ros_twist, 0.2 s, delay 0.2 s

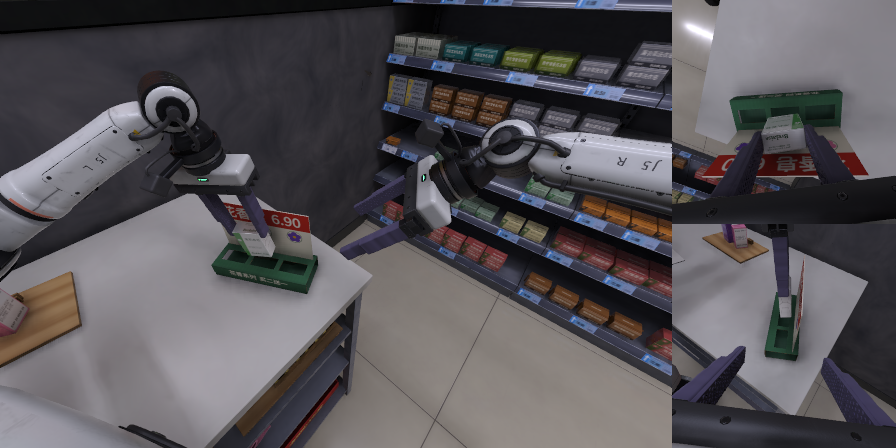R 497 108 189, -6 73 -69, 100 9 0, 108. L 459 323 155, 18 -7 -98, -14 99 -10, 57. Base. Head 19 42. Camera 150 27 517, 70 24 -67, 33 -95 0

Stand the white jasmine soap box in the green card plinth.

right_twist: {linear: {x: 0.000, y: 0.000, z: 0.000}, angular: {x: 0.00, y: 0.00, z: 0.00}}
right_gripper: {position: 0.108}
left_twist: {linear: {x: 0.002, y: 0.001, z: -0.007}, angular: {x: 0.00, y: 0.00, z: 0.00}}
left_gripper: {position: 0.048}
cmd_vel: {linear: {x: 0.000, y: 0.000}, angular: {z: 0.00}}
head: {pan: 0.00, tilt: 0.00}
